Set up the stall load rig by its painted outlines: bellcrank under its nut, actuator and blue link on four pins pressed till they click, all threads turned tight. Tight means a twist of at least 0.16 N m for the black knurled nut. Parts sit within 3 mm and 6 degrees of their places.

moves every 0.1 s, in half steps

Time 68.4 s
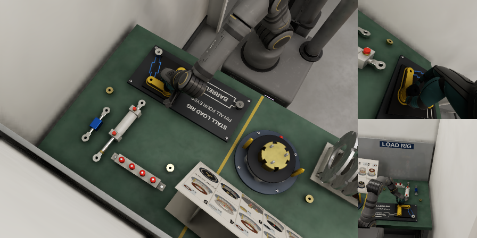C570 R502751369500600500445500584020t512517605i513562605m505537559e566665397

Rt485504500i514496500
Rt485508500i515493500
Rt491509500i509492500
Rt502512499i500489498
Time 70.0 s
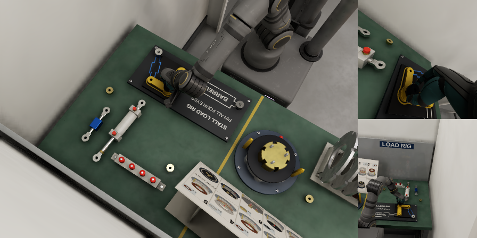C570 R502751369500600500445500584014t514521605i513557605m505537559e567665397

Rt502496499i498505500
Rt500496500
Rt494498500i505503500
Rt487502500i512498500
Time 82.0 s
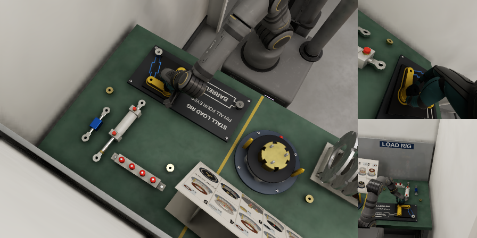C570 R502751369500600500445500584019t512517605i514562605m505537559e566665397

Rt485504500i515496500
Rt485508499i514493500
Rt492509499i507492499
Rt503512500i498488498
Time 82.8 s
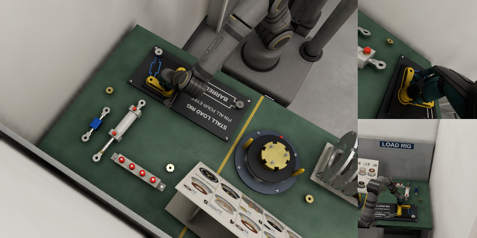C570 R502751369500600500445500584005t499526605i525551605m505537559e566665397

Rt516512497i493488494
Rt515514496i492487494
Rt515515495
Rt514517494i494485494
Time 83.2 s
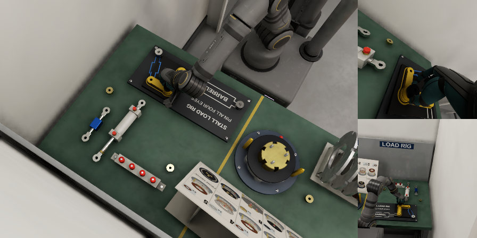C570 R502751369500600500445500584011t505522605i520555605m505537559e566665397

Ri495485494
hold
Rt509520494i499483495
Rt502499499i498503500
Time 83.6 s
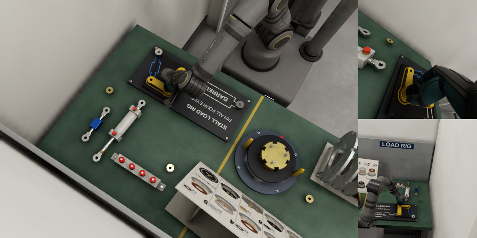C570 R502751369500600500445500584014t514521605i512557605m505537559e566665397

Rt501496499i499505500
Rt499496500i501505500
Rt493498500i507502500
R500500500t486503500i513498500
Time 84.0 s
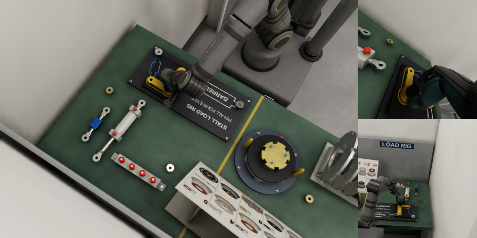C570 R502751369500600500445500584020t510517605i517562605m505537559e566665397

Rt484507500i515493500
Rt489509500i510492500
Rt499511500i501490499
Rt509515499i494486497
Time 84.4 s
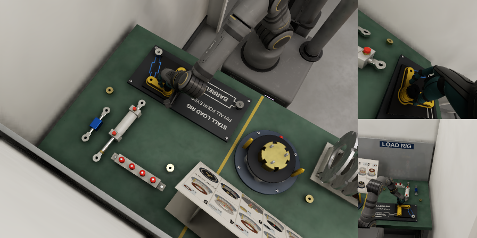C570 R502751369500600500445500584006t497526605i527552605m505537559e566665397

Rt513517498i491484495
Rt515511499i492487496
hold
Rt515512498i493487495
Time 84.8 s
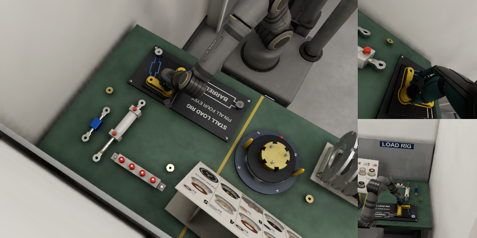C570 R502751369500600500445500584008t502524605i525552606m505537559e566665397

Rt514514496i493487494
Rt514515495i492486493
Rt514517494
Rt513518494i494485494
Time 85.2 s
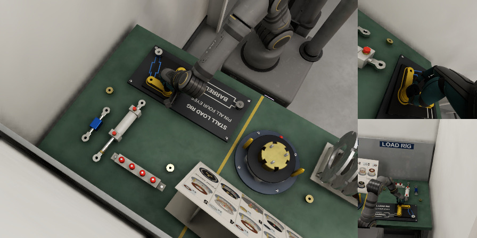C570 R502751369500600500445500584013t508521605i518556605m505537559e566665397

hold
Rt509520494
Rt503500499i498502500
Rt502497499i498505500
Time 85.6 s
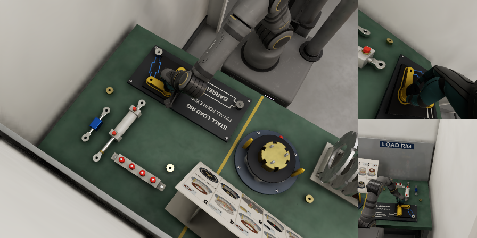C570 R502751369500600500445500584016t513519605i513559605m505537559e566665397

Rt500496499i498505500
Rt496498500i504503500
Rt489501500i511499500
Rt484505500i515494500
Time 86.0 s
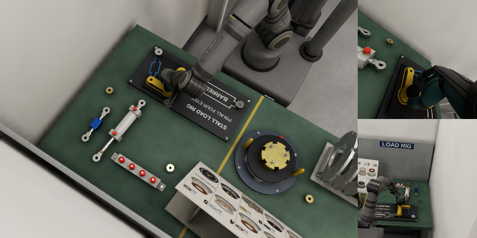C570 R502751369500600500445500584019t506518605i520561605m505537559e566665397

Rt485508500i512493500
Rt494510500i505491499
Rt506514500i497487498
Rt513517498i492484495
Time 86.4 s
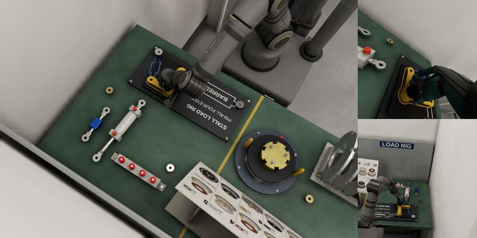C570 R502751369500600500445500584005t498527605i527551605m505537559e566665397

Rt516512499i492487496
hold
Rt515511498i492488495
Rt514513497i492487494
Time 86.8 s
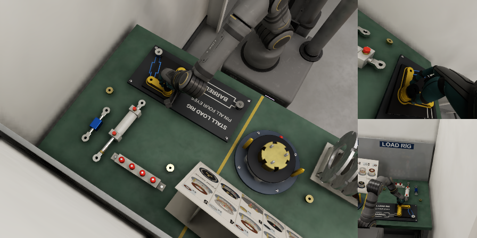C570 R502751369500600500445500584008t502524605i525553605m505537559e566665397

Rt514514496i492487494
Rt514516495i493486494
Rt514517494i494485494
Ri495484494
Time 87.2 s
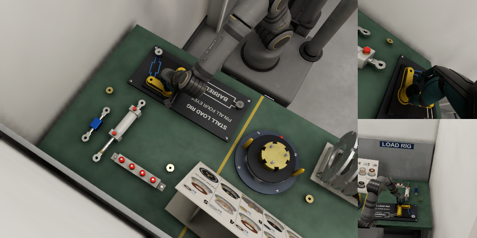C570 R502751369500600500445500584013t509521605i517556605m505537559e566665397

hold
Rt504501499i497501500
Rt502498499i499504500
Rt501496499i499505500
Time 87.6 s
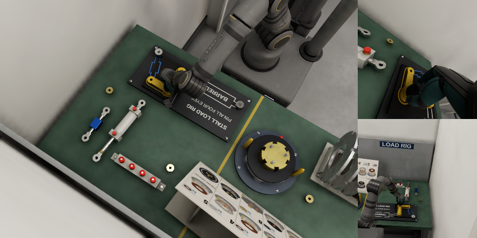C570 R502751369500600500445500584017t514519605i512560605m505537559e566665397

Rt498497500i502503500
Rt491499500i508501500
Rt485504500i514496500
Rt485508500i515493500
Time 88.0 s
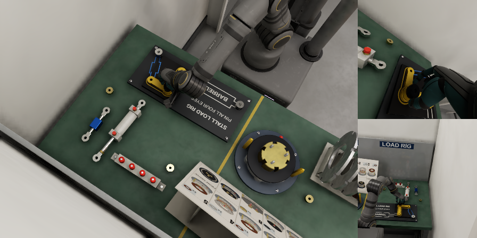C570 R502751369500600500445500584017t502518605i523560606m505537559e566665397

Rt491509500i509492500
Rt502512500i500489498
Rt510516499i492485496
Rt513517498i490484495
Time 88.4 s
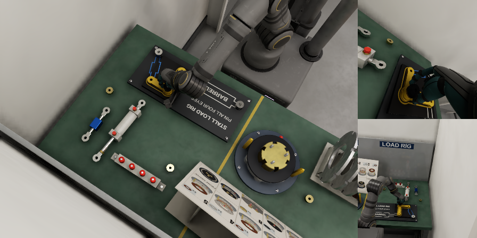C570 R502751369500600500445500584005t498527605i526551605m505537559e566665397

Rt515511499i493488496
Ri493488495
Rt515512497
Rt514514496i493487494
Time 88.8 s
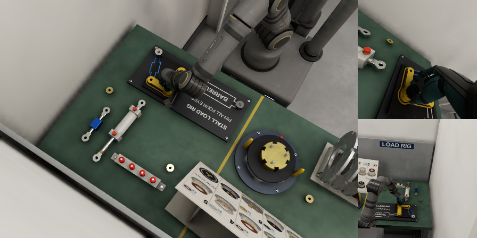C570 R502751369500600500445500584009t503523605i524553605m505537559e566665397

Rt514516495i493486494
Rt513517494i493486494
Rt512518494i494485494
hold
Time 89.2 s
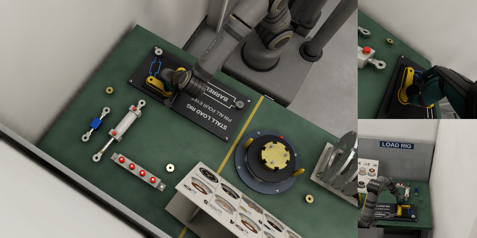C570 R502751369500600500445500584013t511521605i515557605m505537559e566665397

Rt509520494
Rt502499499i497502500
Rt501496499i498505500
R498500499t500496500i499505500
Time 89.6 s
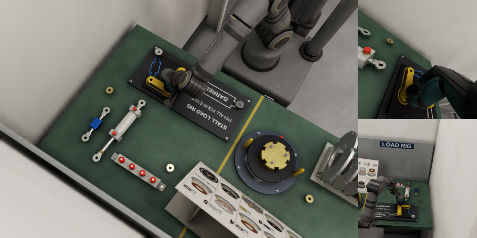C570 R502751369500600500445500584018t514518605i512560605m505537559e566665397

Rt494498500i505503500
Rt488502500i512498500
Rt484507500i515494500
Rt487509500i511492500
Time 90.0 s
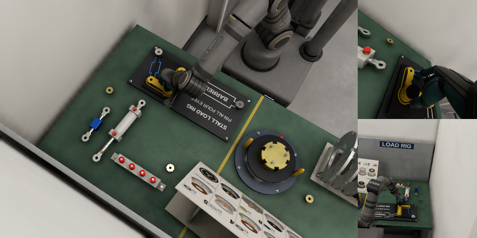C570 R502751369500600500445500584017t502519605i524560605m505537559e566665397

Rt497511500i504491499
Rt507514499i495487497
Rt513517498i491484495
Rt515511499i492487496
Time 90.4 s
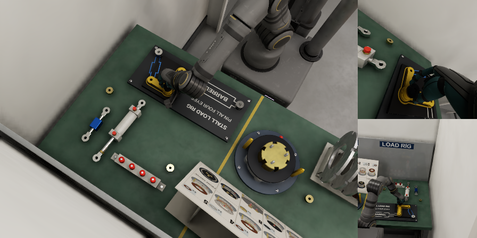C570 R502751369500600500445500584004t498527605i526551605m505537559e566665397

Rt515510499
Rt515511498i493487495
Rt514513497i493487494
Rt514515496i492487494
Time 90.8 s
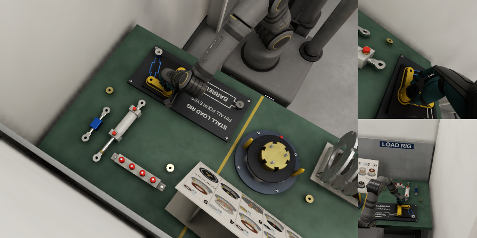C570 R502751369500600500445500584009t503523605i523553605m505537559e566665397

Rt514516495
Rt514517494i494485494
Ri496484494
Rt510520493
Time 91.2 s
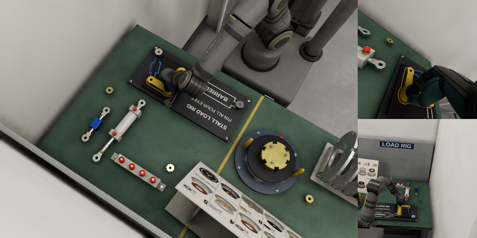C570 R502751369500600500445500584013t510520605i515556605m505537559e566665397

Rt504500499i497501500
Rt502498499i498504500
Rt501497500i498505500
Rt497498500i502503500
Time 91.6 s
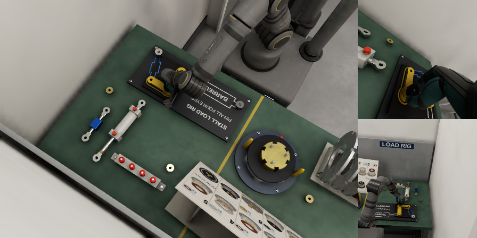C570 R502751369500600500445500584019t514518605i512561605m505537559e566665397

Rt490500500i509500500
Rt485504500i515496500
Rt485507500i514493500
Rt492509500i507492500
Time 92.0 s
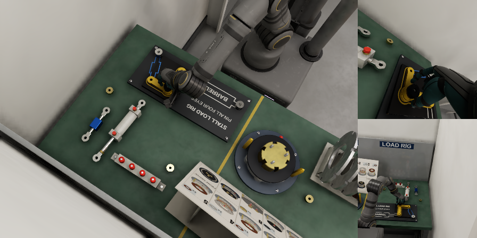C570 R502751369500600500445500584013t497521605i528557606m505537559e566665397

Rt503513500i498488498
Rt512517498i492484495
Rt513517498i491484494
Rt515511499i492488496
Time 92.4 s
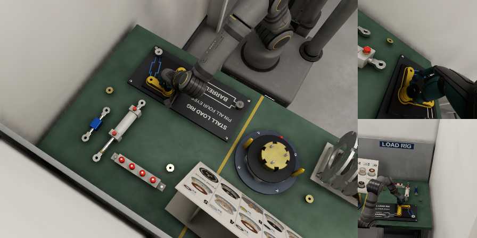C570 R502751369500600500445500584004t499527605i526551605m505537559e566665397

Rt515511498i493488495
Rt515512497i493487494
Rt515514496i493486494
Rt514515495i492486494
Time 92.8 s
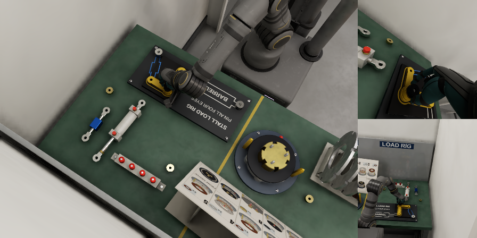C570 R502751369500600500445500584009t503523605i523554605m505537559e566665397

Rt514517495
Rt513518494i495484494
hold
hold
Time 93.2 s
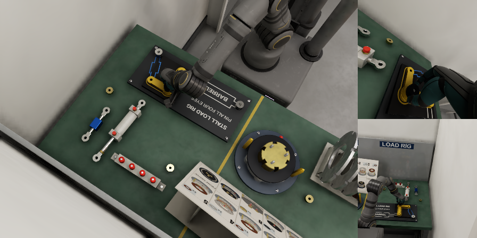C570 R502751369500600500445500584014t511520605i514557605m505537559e566665397

Rt503499499i498503500
Rt502496499i499506500
Rt499497500i500505500
Rt493499500i506502500
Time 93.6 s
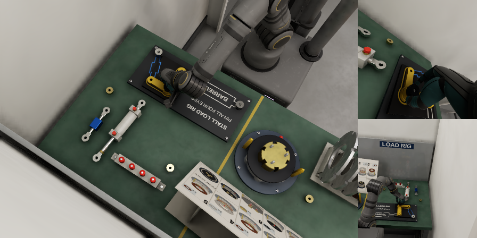C570 R502751369500600500445500584020t513517605i513562605m505537559e566665397

Rt486503500i512497500
Rt484507500i515493500
Rt489508500i510492500
Rt499511500i502490499
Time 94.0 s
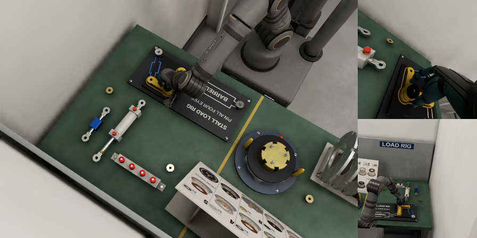C570 R502751369500600500445500584010t496523605i528555605m505537559e566665397

Rt509515499i494486496
Rt513517498i491484495
Rt515511499i492488496
Rt515510499
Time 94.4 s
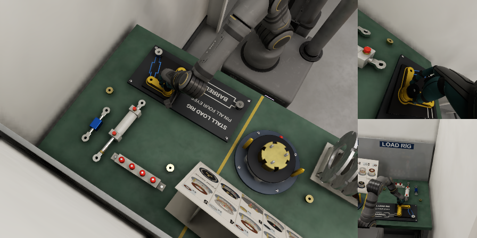C570 R502751369500600500445500584006t500526605i525552606m505537559e566665397

Rt515511498i493487495
Rt514514496i493487494
Rt514515495
Rt514517495i494486494
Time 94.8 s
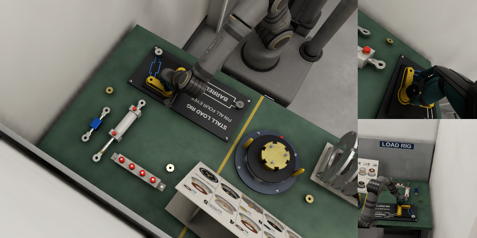C570 R502751369500600500445500584011t506522605i520555605m505537559e566665397

Rt513518494i495485494
Ri496484494
hold
Rt503500499i497502500
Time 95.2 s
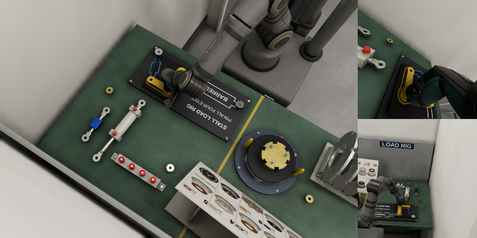C570 R502751369500600500445500584014t513520605i513557605m505537559e566665397

Rt502497499i498505500
Rt501496499i499505500
Rt496498500i504503500
Rt489501500i511499500
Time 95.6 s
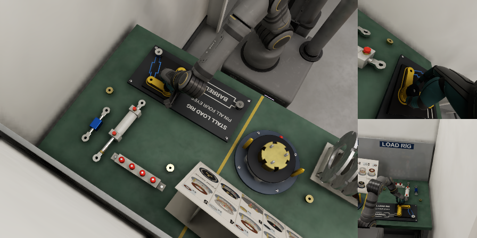C570 R502751369500600500445500584020t511517604i514562605m505537559e566665397

Rt484505500i515494500
Rt486508500i513493500
Rt494510500i505491499
Rt505514500i496487498
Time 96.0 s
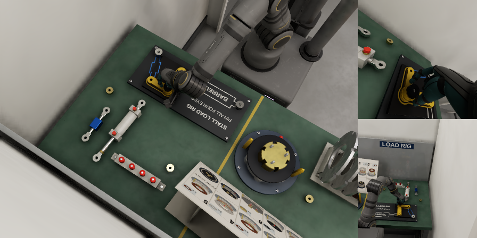C570 R502751369500600500445500584007t497525605i528553605m505537559e566665397

Rt512517498i491484495
Rt515512499
Rt515511499
Rt515511498i493488495
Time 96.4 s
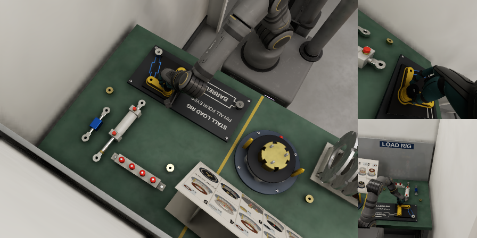C570 R502751369500600500445500584007t501525605i525552605m505537559e566665397

Rt514513497i492487495
Rt514514496i492487494
Rt514516495
Rt514517494i495485494
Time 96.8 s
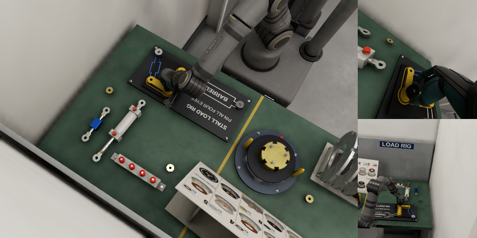C570 R502751369500600500445500584012t506521605i519556605m505537559e566665397

Rt513519494i496484494
hold
Rt505501499i497501500
Rt502498499i498503500
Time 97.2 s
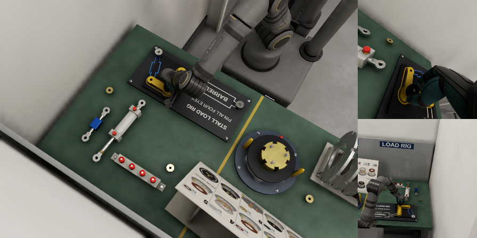C570 R502751369500600500445500584016t513519605i513558605m505537559e566665397

Rt502496499i499505500
R498500499t499497500i502503500
Rt492500500i508501500
Rt485504500i513496500
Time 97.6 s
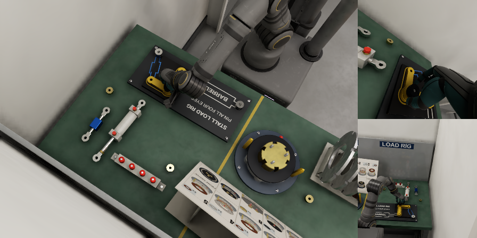C570 R502751369500600500445500584020t509517605i518561605m505537559e566665397

Rt484508500i514493500
Rt491509500i509492500
Rt501512500i500489498
Rt511516499i493485496
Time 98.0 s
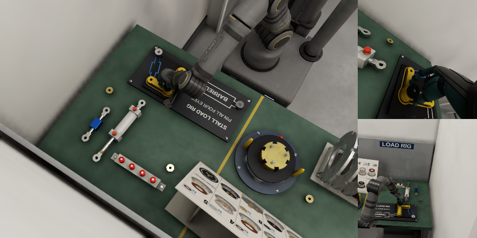C570 R502751369500600500445500584007t497525605i528552605m505537559e566665397

Rt513517498i491484495
Rt515511499i492488496
Ri492488495
Rt515512497
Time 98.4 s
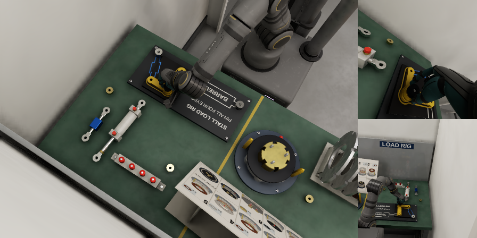C570 R502751369500600500445500584007t501525605i525552605m505537559e566665397

Rt515514496i493487494
Rt515515495i493487494
Rt515516495i493487494
Rt515517494i494486494
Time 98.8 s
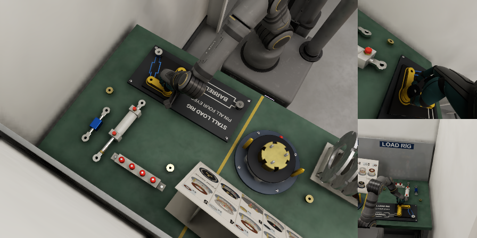C570 R502751368500600500445500583011t504522604i519555605m505537559e566665397

Ri495485494
hold
Rt508498500i495503500
Rt508496500i496506500
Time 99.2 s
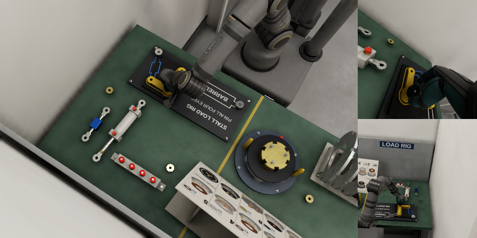C570 R502751369500600500445500583016t510519604i513558605m505537559e566665397

Rt505496500i498506500
R498500499500502500500t496498500i504503500
Rt488502500i512498500
Rt484507500i516494500
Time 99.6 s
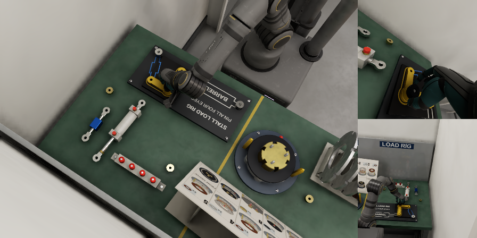C570 R502751369500600500446500584019t505518605i521561605m505537559e566665397

R500500500t488509500i512492500
Rt496510500i503490499
Rt507514499i494486497
Rt513517498i491484495
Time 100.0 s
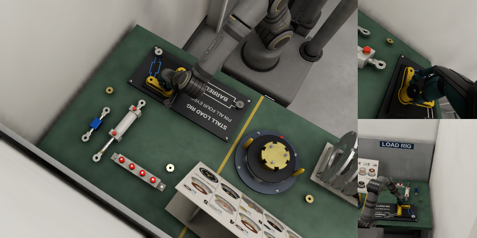C570 R502751369500600500446500584005t498527605i527551605m505537559e566665397

Rt515512499i492488496
Rt515511499
Rt514510498i493488495
Rt514511497i493488494
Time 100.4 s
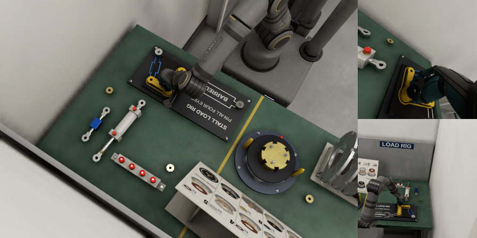C570 R502751369500600500445500584005t501526605i524552605m505537559e566665397

Rt515512496i493487494
Rt516514495i493487494
Rt516515495i493486494
Rt516516495
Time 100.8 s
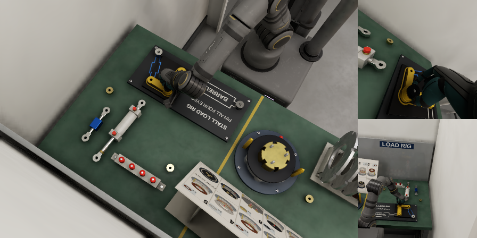C570 R502752369500600500445500584010t502524604i517555605m505537559e566665397

Ri496484495
Rt512497501i497502500
Rt511495501i498505500
Rt509494501i499506500
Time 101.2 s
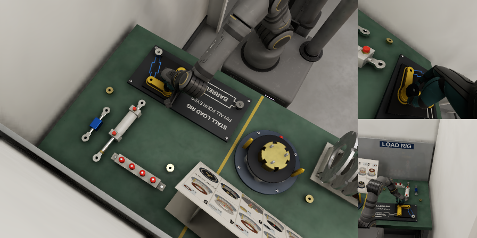C570 R502751369500600500445500584017t511519605i512560605m505537559e566665397

Rt501497500i503504500
Rt491500500i509500500
Rt485505500i515496500
Rt485508499i514493500
